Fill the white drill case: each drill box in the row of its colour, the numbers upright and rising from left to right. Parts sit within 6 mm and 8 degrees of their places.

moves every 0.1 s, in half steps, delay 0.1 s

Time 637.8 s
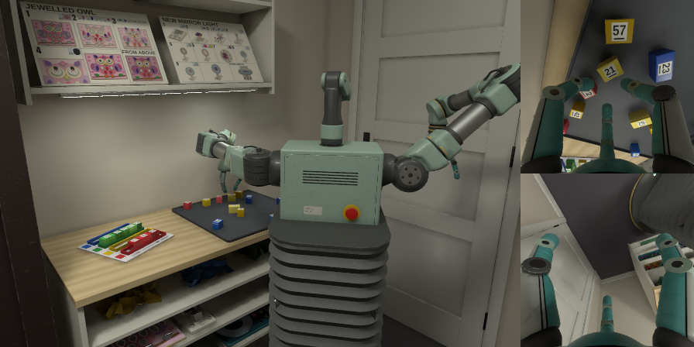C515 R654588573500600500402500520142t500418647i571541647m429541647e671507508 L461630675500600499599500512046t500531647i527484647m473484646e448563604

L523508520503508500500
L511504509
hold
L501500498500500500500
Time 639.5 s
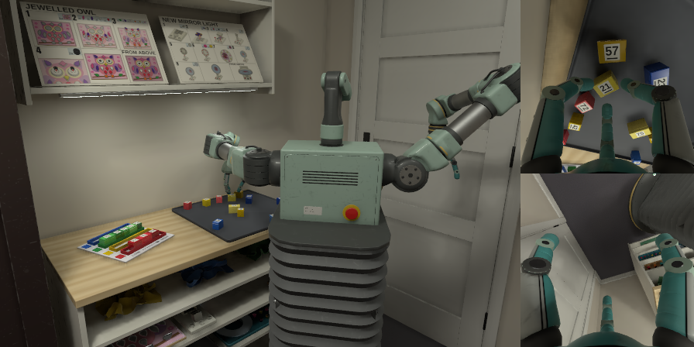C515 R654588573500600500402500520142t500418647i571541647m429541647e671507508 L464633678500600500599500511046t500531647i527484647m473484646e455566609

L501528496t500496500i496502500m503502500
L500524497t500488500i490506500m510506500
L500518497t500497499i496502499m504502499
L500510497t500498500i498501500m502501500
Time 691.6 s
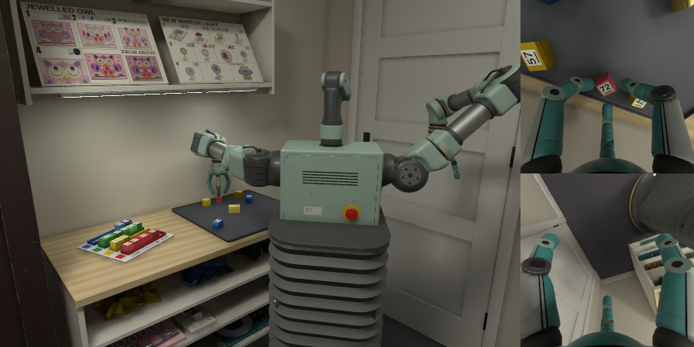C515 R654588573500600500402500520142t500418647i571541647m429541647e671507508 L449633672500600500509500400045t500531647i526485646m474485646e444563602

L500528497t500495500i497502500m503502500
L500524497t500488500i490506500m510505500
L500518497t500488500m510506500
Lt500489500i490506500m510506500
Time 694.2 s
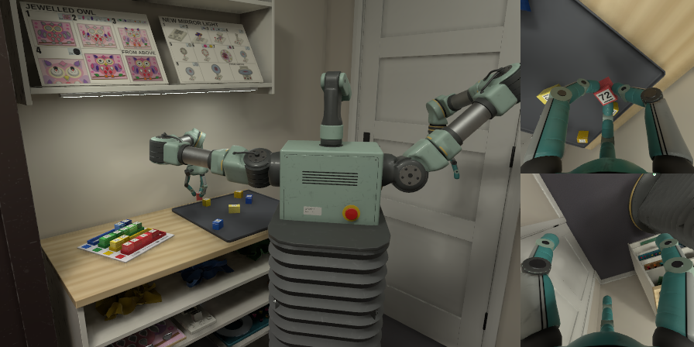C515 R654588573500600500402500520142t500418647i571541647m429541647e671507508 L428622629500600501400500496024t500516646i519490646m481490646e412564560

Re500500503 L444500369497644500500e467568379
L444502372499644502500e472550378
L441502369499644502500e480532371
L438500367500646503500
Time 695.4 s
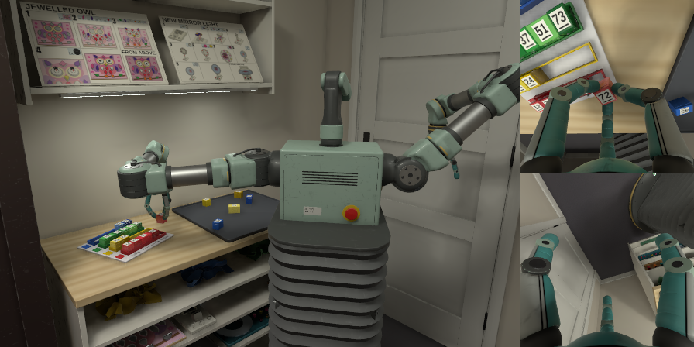C515 R654588573500600500402500520142t500418647i571541647m429541647e671507508 L404626577500600501542499591024t500516646i520490646m481490646e408572507

L494508485
hold
hold
hold
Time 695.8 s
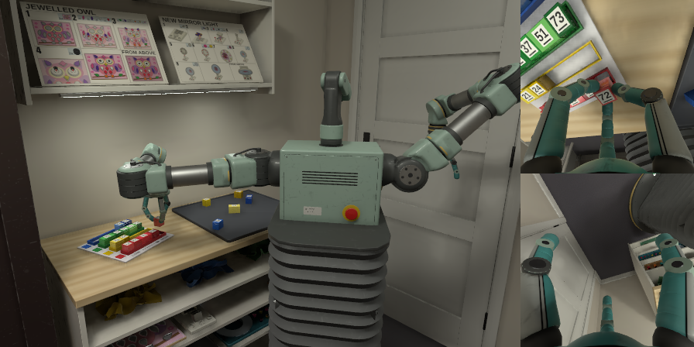C515 R654588573500600500402500520142t500418647i571541647m429541647e671507508 L403628575501600501548499588024t500516646i520490646m481490646e408572505

hold
L501510496498500503500
L501524496496500505500
L499534494
L498536493t500496498i486503495e500514503
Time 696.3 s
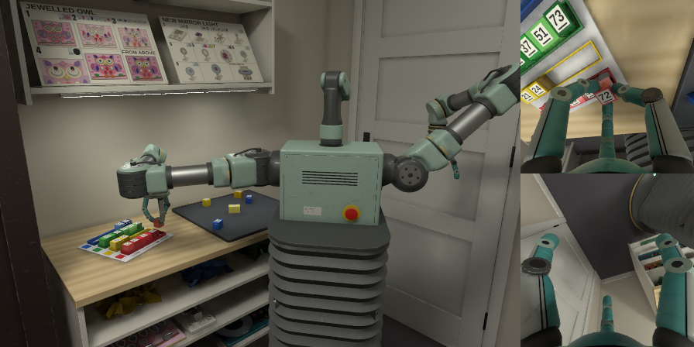C515 R654588573500600500402500520142t500418647i571541647m429541647e671507508 L403629575500600500548500588024t500516646i520490646m481490646e408572505

L498534493e501516498
L499530494e501516498
L501526496e501514498
L500520497e500512503
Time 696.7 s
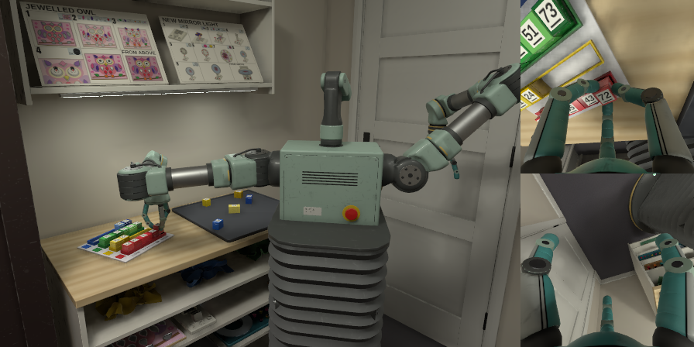C515 R654588573500600500402500520142t500418647i571541647m429541647e671507508 L402636574499600499548502588024t500516645i519490646m481490646e408574505

L500514497
Li486504494
L501502498
hold
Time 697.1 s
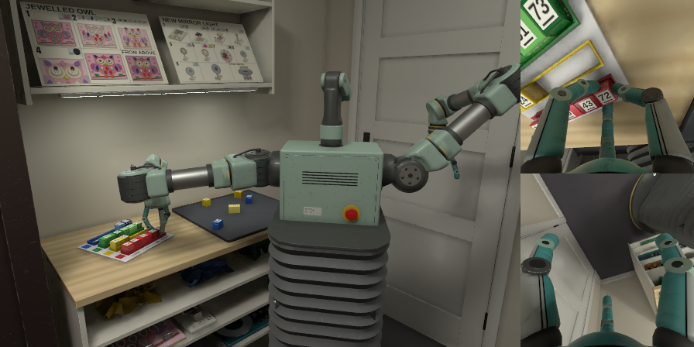C515 R654588573500600500402500520142t500418647i571541647m429541647e671507508 L402638574499600499548502588024t500516645i519489646m480490646e408575505

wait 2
Lt500498500i493502498m507502498
L500498497t500501500i499500500m501500500
L500496497t500502500i501499500m499499500
L498494499t500503500i502498500m498499500
L500480500t500504500i503498500m497498500
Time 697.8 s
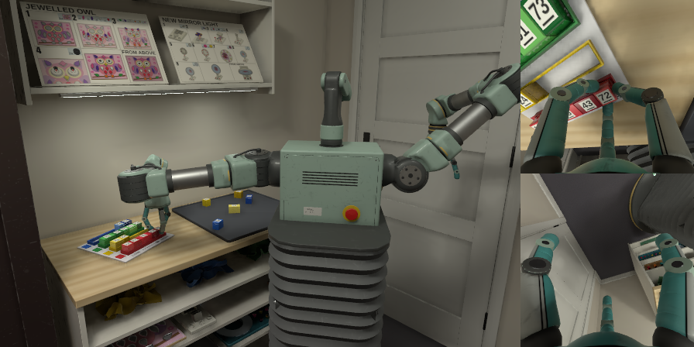C515 R654588573500600500402500520142t500418647i571541647m429541647e671507508 L402638574498600499548502588027t500518646i521489647m479489647e408575505

L504464501t500500499i499500500m501500500
L525448507500498500500t500509500i506496500m494495500
L551442516t500510501i505497500
L585450530m496497500e492494534
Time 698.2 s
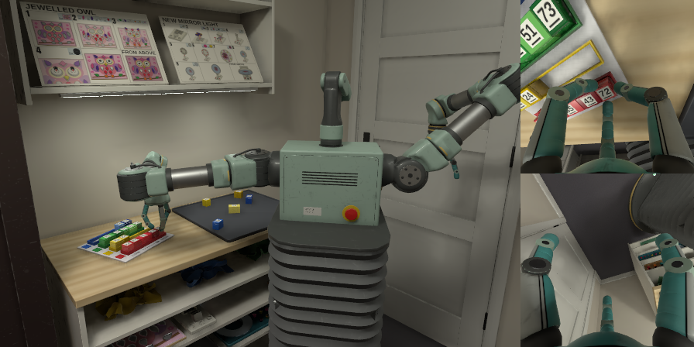C515 R654588573500600500402500520142t500418647i571541647m429541647e671507508 L403633575498600499547502588036t500524645i524487647m476487647e408573506

L616462543501498498500t500505501e489504557
L634474552e487510576
L644486555501496498500e486508590
L647492555e490508608
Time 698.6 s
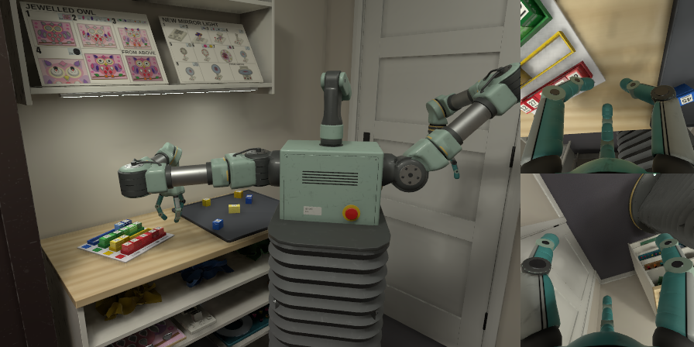C515 R654588573500600500402500520142t500418647i571541647m429541647e671507508 L418628580499600499546501589045t500530647i527485647m473485647e407573512

L647500555501496498500
L635504550501496498500
L620510544
L594516532
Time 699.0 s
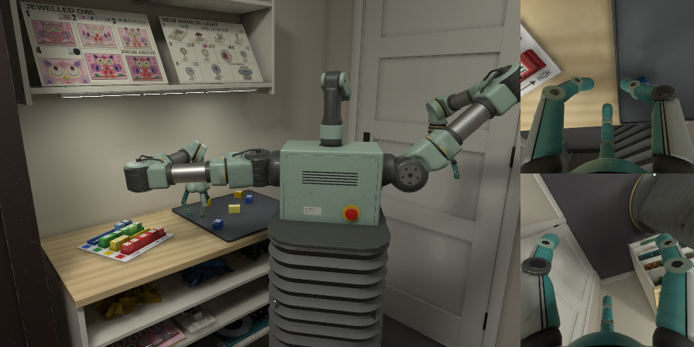C515 R654588573500600500402500520142t500418647i571541647m429541647e671507508 L440628589499600500545501589046t500531647i527485647m473485647e406574529

L570518523
L543516513
L522512507
hold
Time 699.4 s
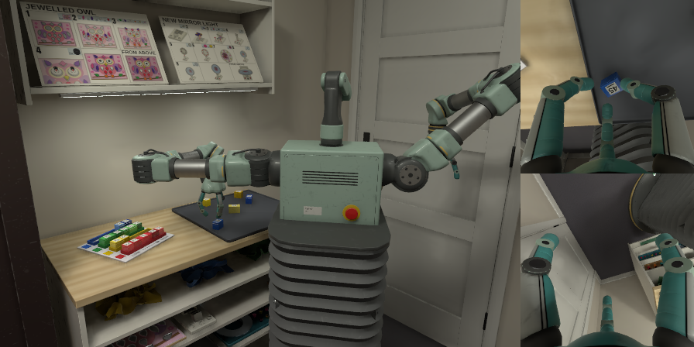C515 R654588573500600500402500520142t500418647i571541647m429541647e671507508 L453631594499600499544501590046t500531647i527485647m473485647e407571543

L503504500
L501500498
hold
hold
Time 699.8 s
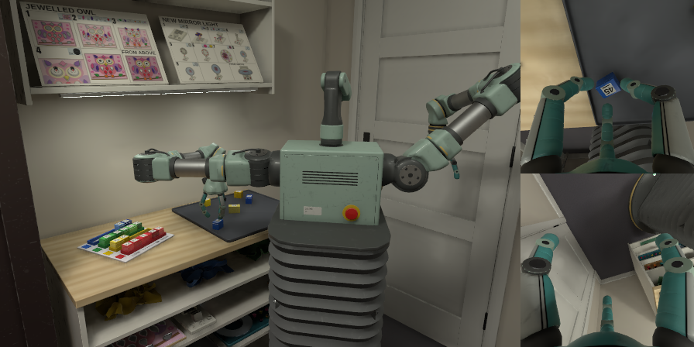C515 R654588573500600500402500520142t500418647i571541647m429541647e671507508 L454632594499600500544501590046t500531647i527485647m473485647e407571543

L508504493501494498500
L514510491501490498500
L514518491
L509522494
L502526497
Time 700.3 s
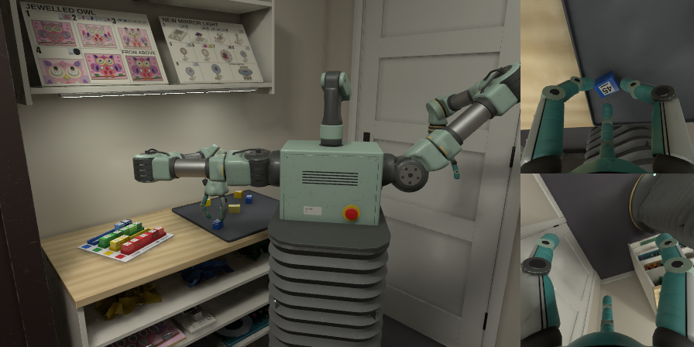C515 R654588573500600500402500520142t500418647i571541647m429541647e671507508 L456634594500600500540500592046t500531647i527485647m473485647e407571543

L500528497t500495500i496502500m504502500
L500526497t500488500i489506500m510506500
L501518498t500496499i495503499m505503499
L501510498t500498500i497501500m502501500
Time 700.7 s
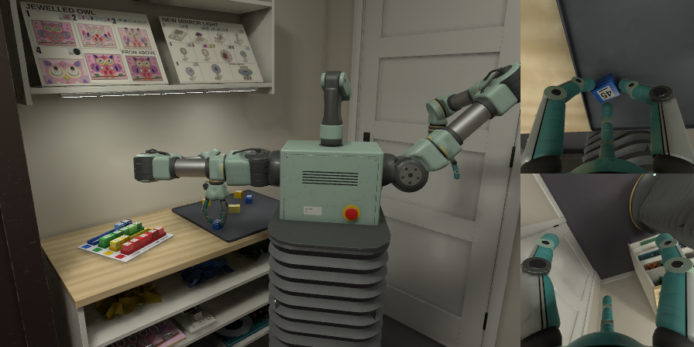C515 R654588573500600500402500520142t500418647i571541647m429541647e671507508 L456638593500600500540500592037t500526647i524487647m476486647e407571543

Lt500498499i498501499m502501499
Lt500494499i493504498m506503498
Lt500491497i489506496m511506496
Lt500491497i487507495m512507495
